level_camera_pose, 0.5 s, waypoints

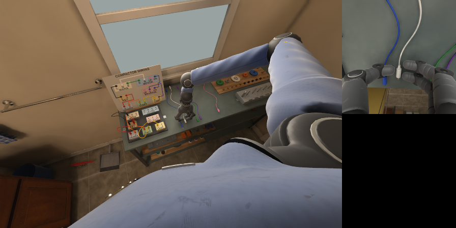R 105 859 478, 3 100 -8, 94 0 33, 16, tips 0 -21 159, 15 18 160, -15 18 160. Base. Head -19 58. Camera 1734, 0 85 52, 100 0 0
R526715370503600492594500533016t500500500i500500500m500500500 B500500500 E500500

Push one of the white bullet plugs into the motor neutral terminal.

R526718369503600492595500533001t500507500i500490500m500491500
